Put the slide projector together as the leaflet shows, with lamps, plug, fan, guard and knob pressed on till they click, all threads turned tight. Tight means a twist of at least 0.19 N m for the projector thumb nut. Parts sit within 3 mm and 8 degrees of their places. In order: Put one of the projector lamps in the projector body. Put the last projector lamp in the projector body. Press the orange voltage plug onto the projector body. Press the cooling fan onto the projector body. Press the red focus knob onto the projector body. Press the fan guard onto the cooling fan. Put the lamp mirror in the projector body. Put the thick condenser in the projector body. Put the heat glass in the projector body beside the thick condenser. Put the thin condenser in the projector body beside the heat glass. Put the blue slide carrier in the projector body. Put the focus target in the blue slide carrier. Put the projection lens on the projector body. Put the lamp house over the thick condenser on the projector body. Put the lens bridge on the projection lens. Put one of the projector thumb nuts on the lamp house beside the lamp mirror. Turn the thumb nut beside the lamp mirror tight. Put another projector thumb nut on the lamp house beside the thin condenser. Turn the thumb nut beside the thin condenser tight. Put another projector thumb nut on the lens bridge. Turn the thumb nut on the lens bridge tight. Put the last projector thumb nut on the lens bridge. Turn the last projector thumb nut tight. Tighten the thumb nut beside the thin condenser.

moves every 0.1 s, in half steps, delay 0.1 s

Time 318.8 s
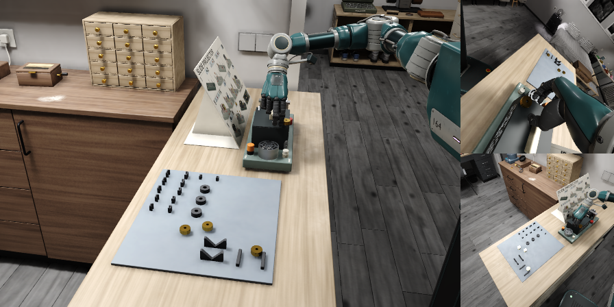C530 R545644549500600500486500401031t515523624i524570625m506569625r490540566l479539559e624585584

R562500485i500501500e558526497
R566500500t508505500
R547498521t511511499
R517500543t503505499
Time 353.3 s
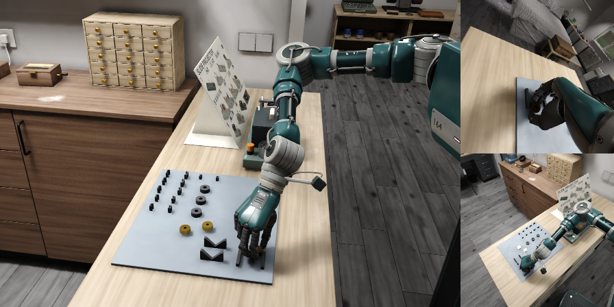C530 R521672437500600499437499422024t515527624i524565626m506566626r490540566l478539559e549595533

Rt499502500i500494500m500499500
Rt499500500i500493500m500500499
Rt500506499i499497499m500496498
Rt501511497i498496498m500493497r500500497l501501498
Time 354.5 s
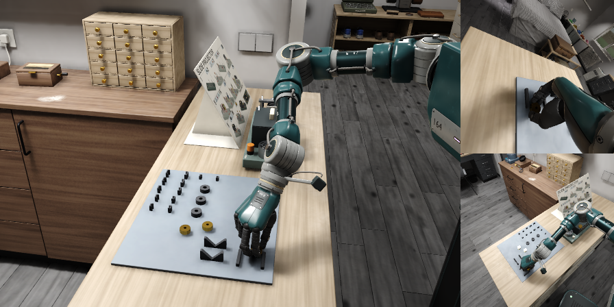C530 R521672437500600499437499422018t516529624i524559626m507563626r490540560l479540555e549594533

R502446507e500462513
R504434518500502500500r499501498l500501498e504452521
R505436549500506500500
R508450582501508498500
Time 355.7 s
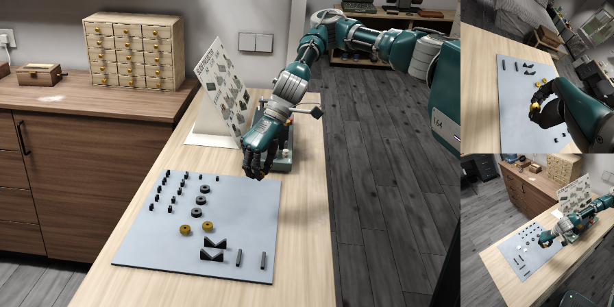C530 R524647485500600499425499434017t516529624i524559625m506563626r490543556l478542551e584578573

R510474606501512498500
R509476607501510498500
R509476607500510500500t500512497
R509478607500512500500
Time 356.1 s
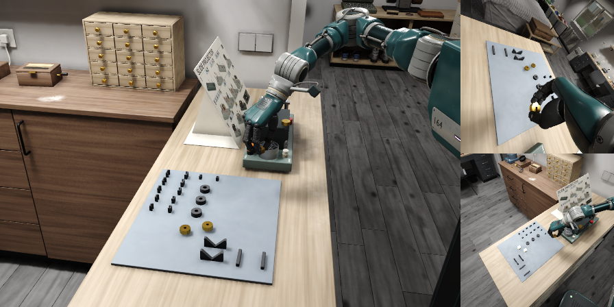C530 R526642509499600499420499440017t516529624i524559626m507563626r490543556l478542551e605579582

R509478607500512500500
R509478607501512498500e577516508
R509478607503512500500e569520505
R509480607502510501500e563520503
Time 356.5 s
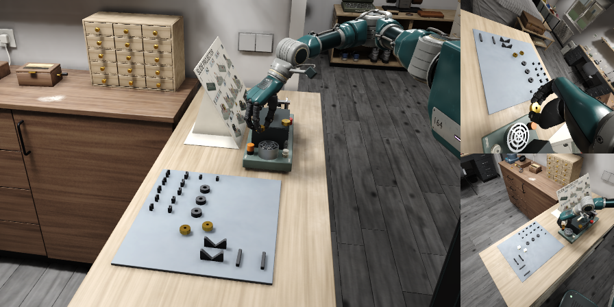C530 R528637533500600499415499448017t515529624i524559626m507563626r490543556l478542551e621583584

R510480609500510500500e553518500
R510480609501512498500
R509480607501512498500
R509482607500512500500
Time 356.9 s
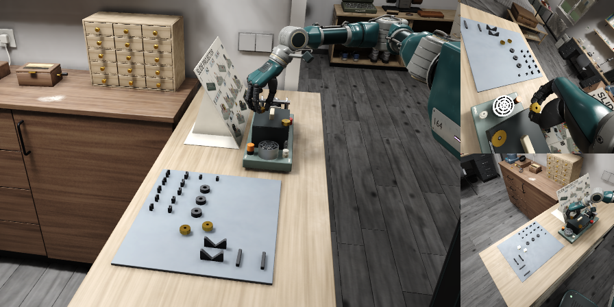C530 R530633559500600499410500456017t515529624i524559626m507563626r490543556l478542551e631586584

R509484603502510501500
R510490593502510501500
R506508568501508498500
R503524542
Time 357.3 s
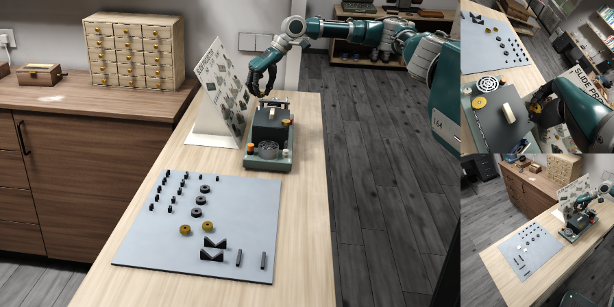C530 R531632579500600499408499462017t515529624i524559626m507563626r490543556l478542551e634586584

R501526518
R502520504502502501500
R502512497
hold
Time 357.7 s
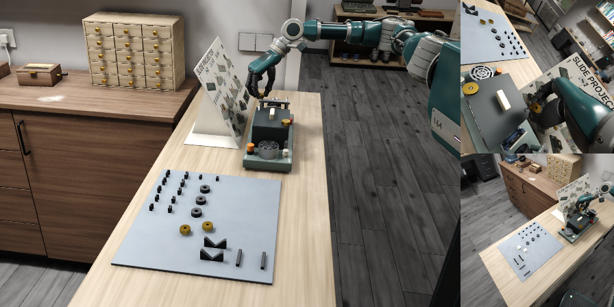C530 R531637582500600500407500463017t515529624i524559626m507563626r490543556l478542551e634586584

hold
hold
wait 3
R502510491e496510499
R500522487e497506500
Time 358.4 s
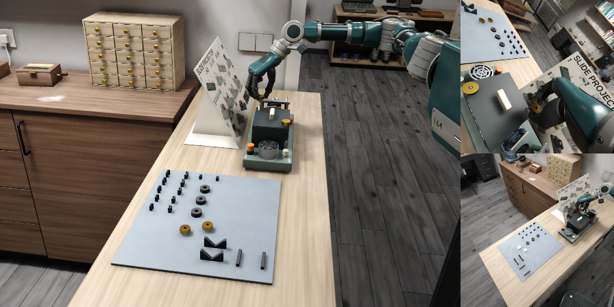C530 R531638581500600500407500463017t515529624i524559626m507563626r490543556l478542551e634587584

R500522490e497498500
R502518494e497498500
R501510498e497500500
R501510498e497500500
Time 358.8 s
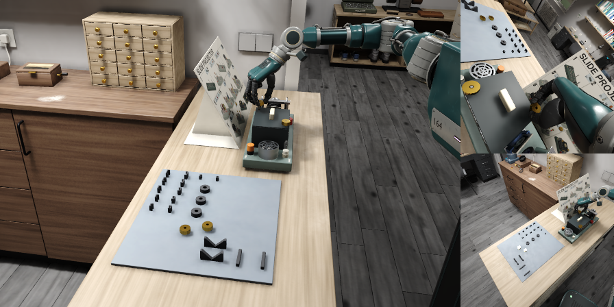C530 R531642580499600500407499463017t515529624i524559626m507563626r490543556l478542551e633586584

R501508498e497500500
R502506497t501513496e497500500
R502500497t500511497i500497499e500500500
Re500500500
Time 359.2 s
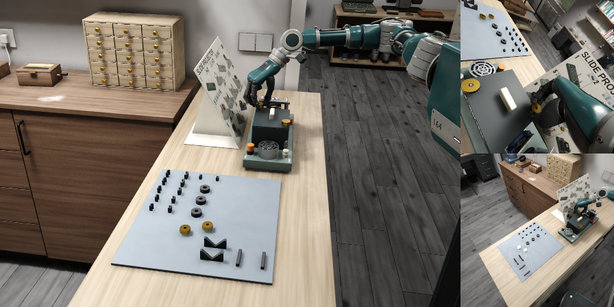C530 R531643580500600500407500463017t515529624i524559626m507563626r490543556l478542551e633586584

hold
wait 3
R502496497
hold
hold
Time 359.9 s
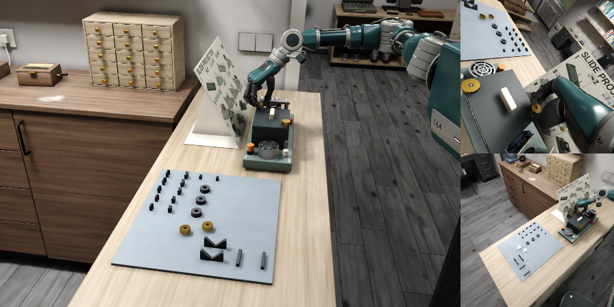C530 R531643580500600500407500463017t515529624i524559626m507563626r490543556l478542551e633586584

hold
R502504497t501513497i499496499m499491497
R502510497
R502508497
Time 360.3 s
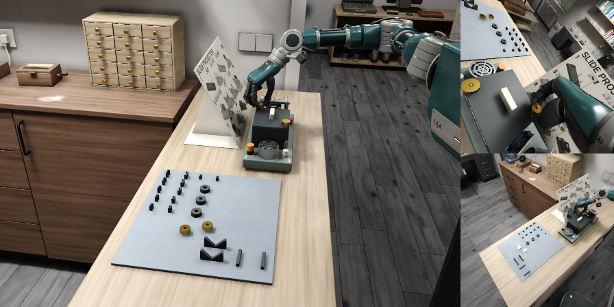C530 R531644580500600500407500463017t515529625i524559626m506563626r490543556l478542551e633586584

R502502497t501510498i499497499m500493498
Rt500504499i500499500m500498499
Rt500500499i500501500m500501500
Rt500499500i500502500m500502500
Rt500498500i500503500m500502500
Rt500498500i500503500m500502500
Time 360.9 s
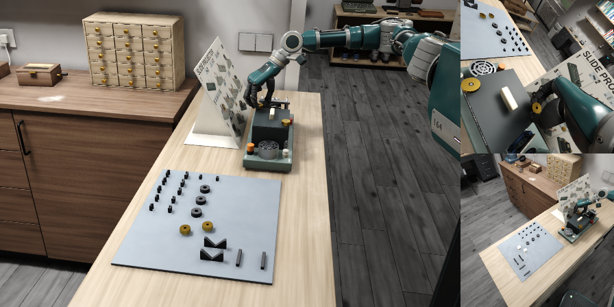C530 R531645580500600500407500463021t515527625i524560626m506565626r490543556l478542551e633586584

Rt500495500i500507500m500506500r500499501l500499501
Rt500495500i500509500m500506499r500497503l500500503
Rt500497500m500504499r500498506l501498505
Rr500499504l501499503
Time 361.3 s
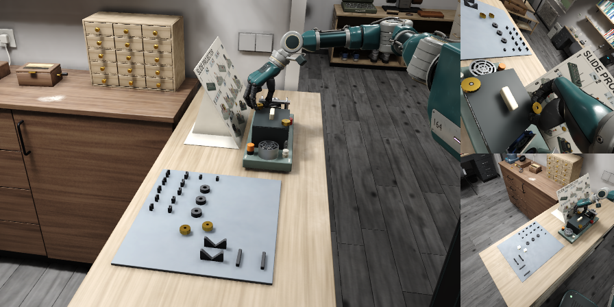C530 R531645580500600500407500463032t515523624i524568626m506571626r490541558l478541553e633586584

R505498494r500500503l501498504
R513496477m501499500r500500502l501499504
R522494461t500501500l501499503
R529494475r500500502l500500502
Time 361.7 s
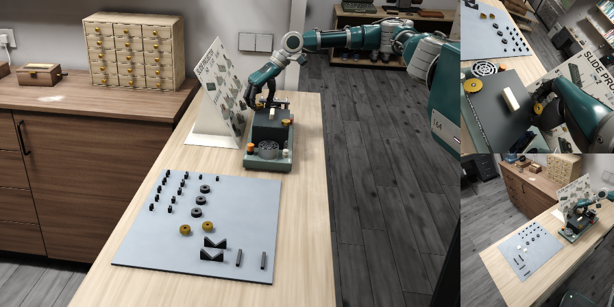C530 R533644576500600500407500463033t515523624i524570626m506571625r490540563l479539559e636586584

R528498499r500500502
R515500529r500500502
R497500550r500500502e490510500
R479498560
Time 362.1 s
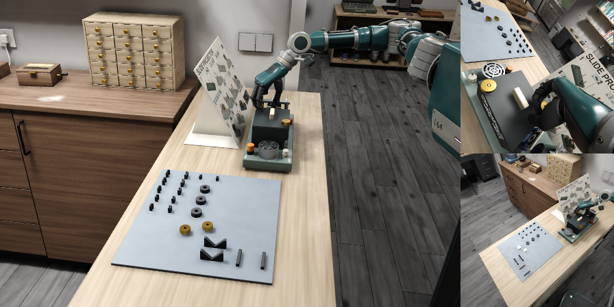C530 R536644578500600499407500462034t515523624i524570626m508574626r490540565l478539559e638588583

R467502560m497492498
R460502530m498489497
R459500488i498493499m499497499
R474494455m499500500
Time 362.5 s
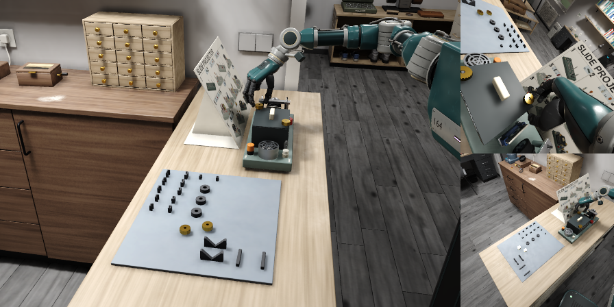C530 R528644586500600499407500463031t515523624i524571626m506569625r490540566l478539559e629586584

R498496440i499499500m500502501
R521498440
R535498444t507505500i500501500
R545496471t508509500
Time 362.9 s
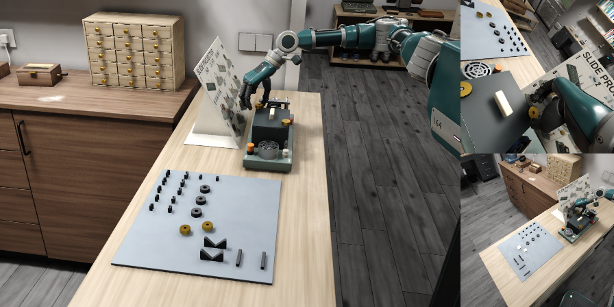C530 R530644575500600500407500463034t514521625i523570626m506570625r490540566l478539559e633586584

R550500508t502503500
R531502539e526516495
R506500555t499499500
R481500558
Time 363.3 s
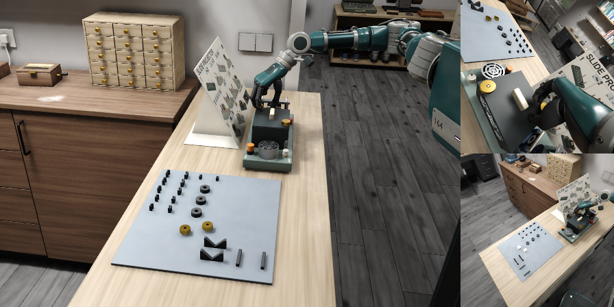C530 R536644578499600499407499462034t516524625i524571626m508575627r490540566l479539559e638588583

R468502558m498491498
R460502530i499496499m499490497
R457498490i498493499m500497499
R474496455i500498500m500501500
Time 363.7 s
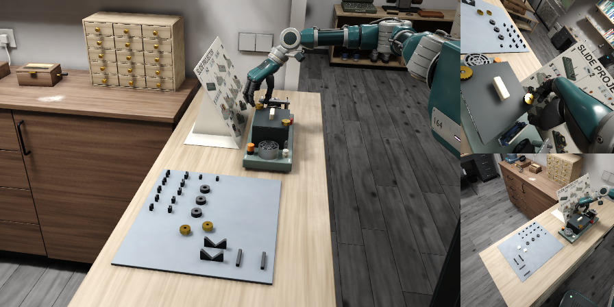C530 R529644587500600499407499463032t516523625i524571625m506569625r490540566l479539559e629585584

R499496439m500501501
R521496440
R534498446
R545498471t506509499e544516496
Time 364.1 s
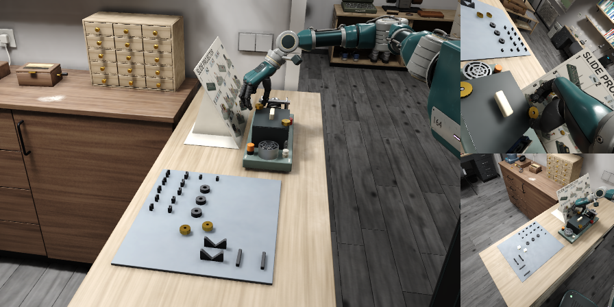C530 R529644576500600500407500463036t513519625i524570626m506570626r490540566l479539559e632586584

R550500508t501503500e548520494
R531500539t500501500
R504500554t499499500
R482500559
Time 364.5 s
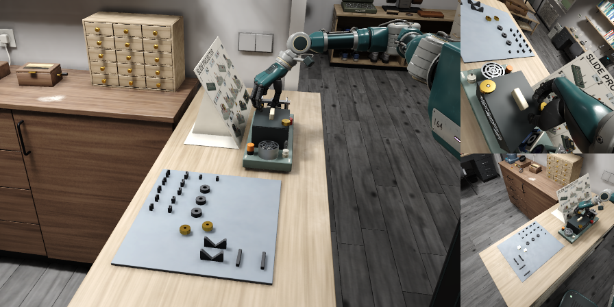C530 R535644579499600499407499462035t515524625i524570626m508578627r490540566l479539559e638588583

R468502561m498492498
R460502530m499490497
R459500488i498493499m500497499
R474496455m500501500
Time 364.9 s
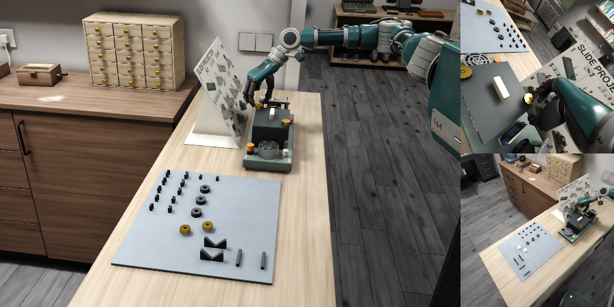C530 R529644587500600499407499463032t515523624i524571626m506569625r490540566l479539559e629586584

R498496440i499500500m500502501
R521496440i500501500
R535496444t506505500e532512497
R545498471t507509500e542520494
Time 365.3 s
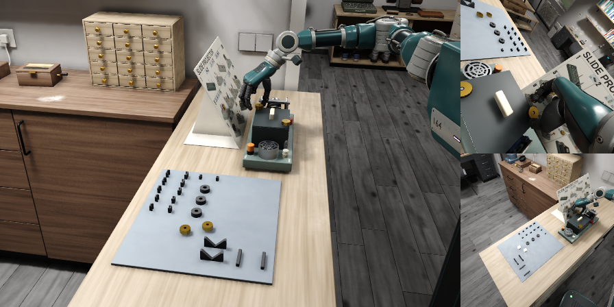C530 R529644576500600500407500463037t512519625i523570625m506571626r490540566l479539559e633586584

R550500508t502503500e548516494
R532502537e525506497
R506500555t499499500e494502501
R479498560e469496504
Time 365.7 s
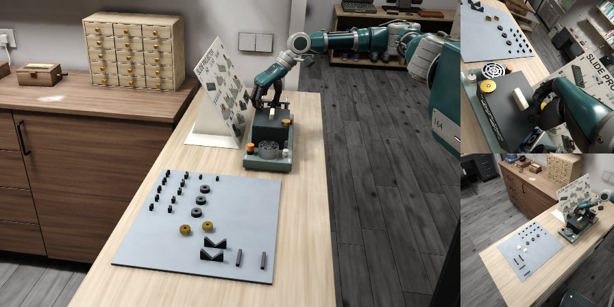C530 R536644579499600499407499462036t516524625i524571625m508579627r490540566l479539559e638588583

R467502560m498491498e455490506
R458502528i499496499m498489497e451486505
R459498488i498493499m500497499e455486503
R474494455m500500499e474496501
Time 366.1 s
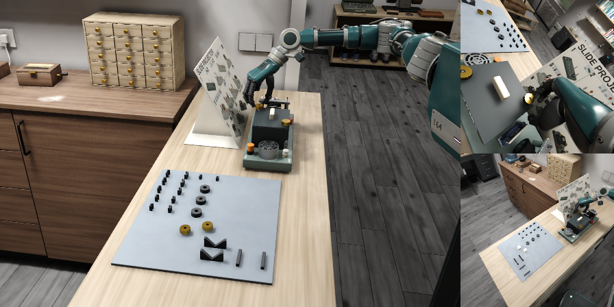C530 R528645587500600499407500463032t515523625i524571625m506569625r490540566l479539559e629586584

R498496440i500499500m500502501e503502500
R519498442i500501501
R535498444t506506500
R546496470t507509499
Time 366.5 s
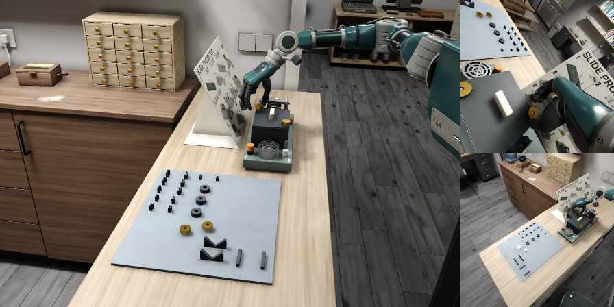C530 R529644577500600500407500463037t512519625i523570626m506571626r490540566l479539559e633587584

R550500508t502503500
R531502539
R506500555t499499500i500499499
R481498558m500498499
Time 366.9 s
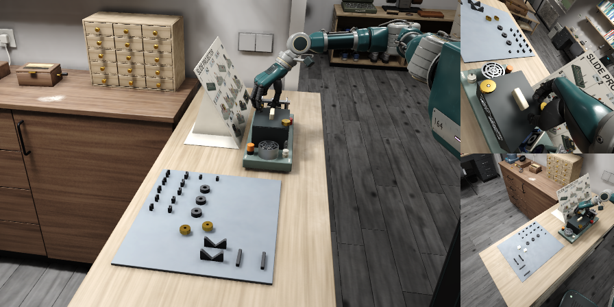C530 R536644578499600499407499462034t516524625i523571626m507575627r490540566l479539559e638588583

R468502558m498490498
R459502531m499489497
R457498490i499493499m500497499
R474494455i500498500m500501500
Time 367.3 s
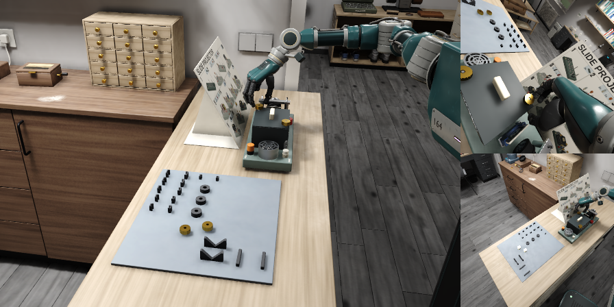C530 R527645586500600499407500463031t515523624i523570625m506568625r490540566l479539559e629586584

R498496440i500500501
R521498440i500501500e524510498
R535498444t507505500e535516497
R546498470t508509500
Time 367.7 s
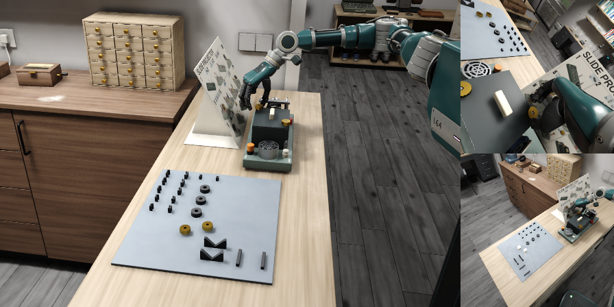C530 R530644575500600500407500463034t514521624i524570625m506570625r490540566l479539559e633587584

R551500506t502503500
R532500537
R507500550t499499500
R495500536
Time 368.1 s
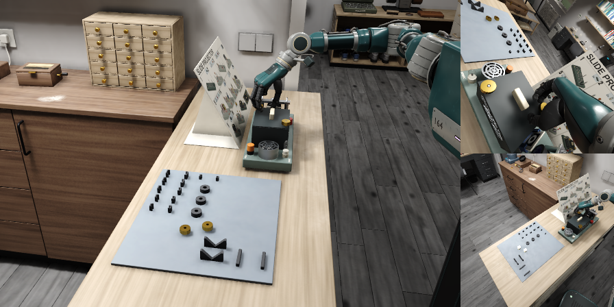C530 R536644579499600499408499462035t516524624i524570625m508578627r490540566l479539559e638588583

R497502523m498492498
Rm498488497
Rm499486497
Ri499497500m499485497
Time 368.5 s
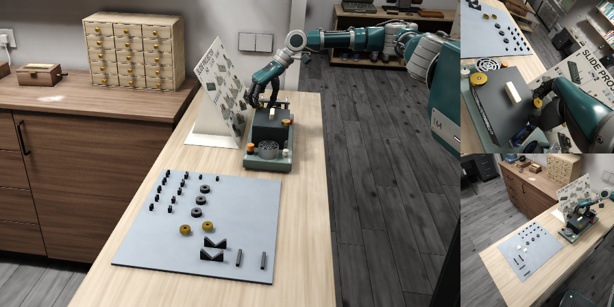C530 R535644581499600499407499462038t515523624i524573625m506580627r490540566l479539559e637588583

Ri499496500m499483496
R504502511i499495500m499481495
R491502531m500480495
R477502540i498493499m500480494
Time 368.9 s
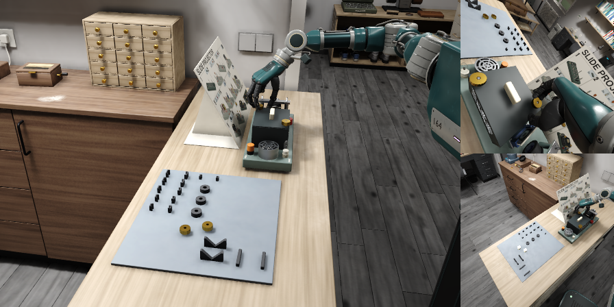C530 R533644584499600499407499462035t515523624i525577627m505570625r490540566l479539559e635588584

R462502516i497489498
R459498481i498489498m500505501
R475496451i500499500m501511504
R502498438i501503501m501511504
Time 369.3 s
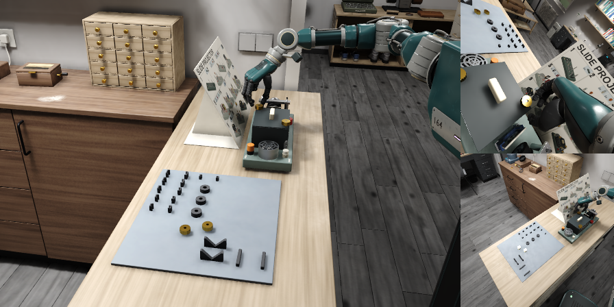C530 R526645583500600500407500463028t514523624i523566625m506564623r490540566l479539559e628585585

R525498441i501504501e527512498
R537498448t508506500
R547496478t506508500
R549500515t501502500
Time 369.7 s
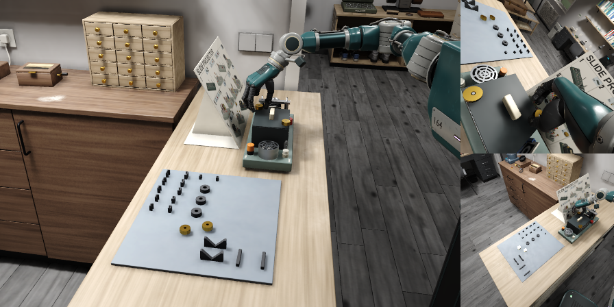C530 R531644574500600500407500463033t515522624i524570626m507570625r490540566l479539559e636588584

R527500543
R500500556
R475500562
R465502556m497490498
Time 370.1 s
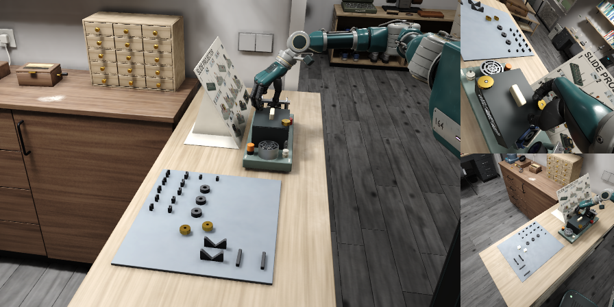C530 R533644583499600499408499462037t515524625i525575626m508577627r490540566l479539559e635588584

R457502523m498490497
R460498480i499494499m499498499
R479496449i500499499m500501500
R503496440e506508499
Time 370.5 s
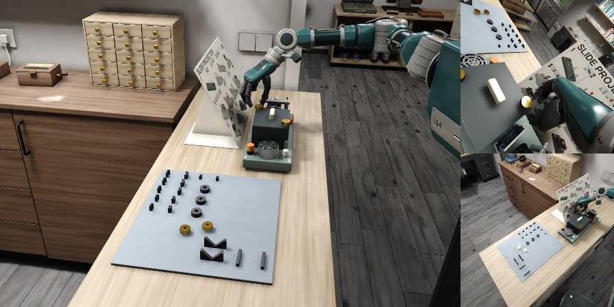C530 R526645583500600500407500463032t513522625i524569625m506569625r490540566l479539559e628585585

R524496443i500501500
R536496450
R547498478t506508499
R547500514t501502499
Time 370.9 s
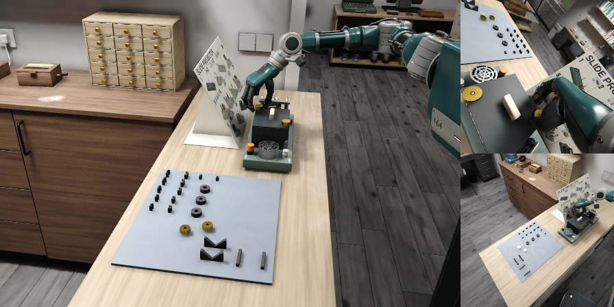C530 R533644574500600500407500463032t515523624i524571625m506570625r490540566l479539559e636588584

R527500541
R500500556t499499500
R477500563
R465502556m498490498
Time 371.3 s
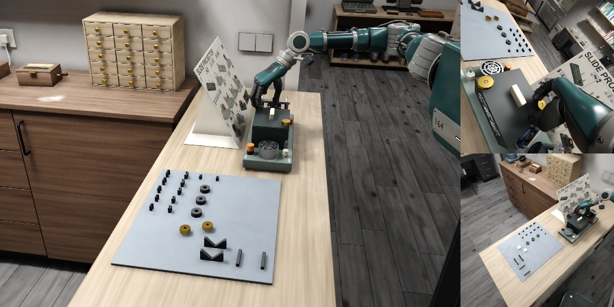C530 R535644581499600499408499462037t515524624i524572626m508580627r490540566l479539559e635588584

R457502523m499491498
R460500480i499494499m500498499
R479496449i500498500m500501500
R503496440
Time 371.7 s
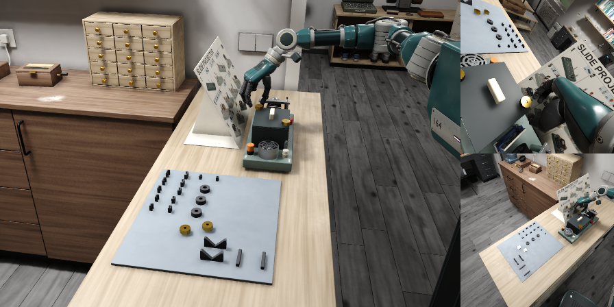C530 R526645584500600499407500463031t515523624i524570625m506569625r490540566l479539559e628586585

R523496440i500501500e524510498
R537496448t507507500e535516497
R547498478t505508500e545520494
R548500516t501502500
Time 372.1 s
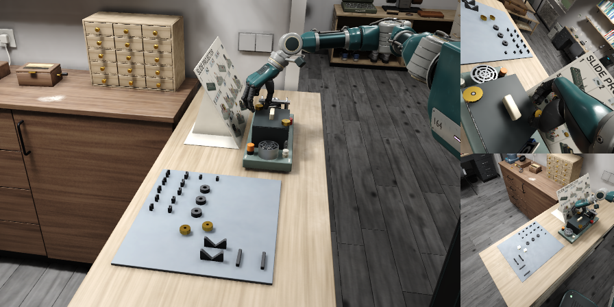C530 R533644574500600500407500463032t516524624i524571625m506571625r490540566l479539559e636588584

R526500542
R499500554t499499500
R477500560m499497500
R466502554m498490498
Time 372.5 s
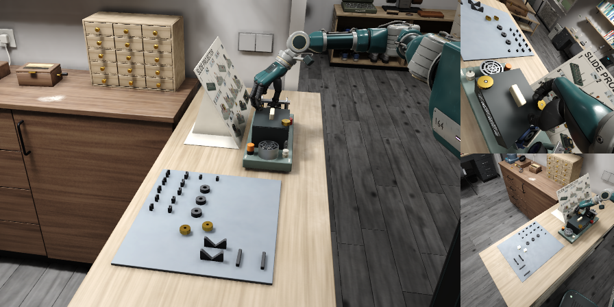C530 R534644581499600499407499462037t515524624i524572625m508580627r490540566l479539559e635589584

R459502521i498495500m499491498
R459500481i499494499m500498499
R478496450i500498500m500501500
R503496440
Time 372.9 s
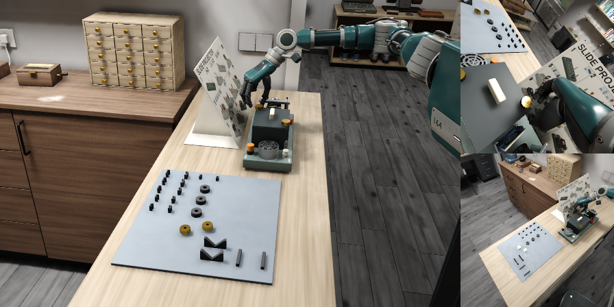C530 R526645584500600499407500463031t515523624i523570625m506569625r490540566l479539559e628586584

R525496441i500501500
R534498448t509506500e532514497
R531498476t508509499
R523500510t502503500
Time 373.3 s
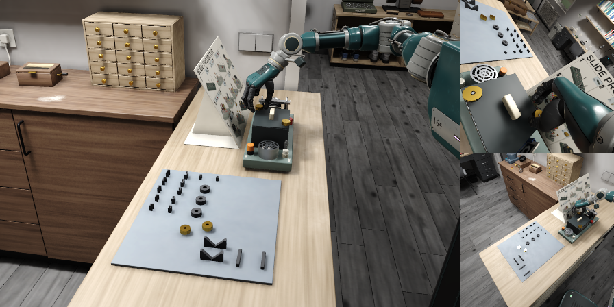C530 R531644574499600500407500463032t516523624i524570625m506570625r490540566l479539559e634588584

R507502533t499500500
R495500539
R493500522
hold
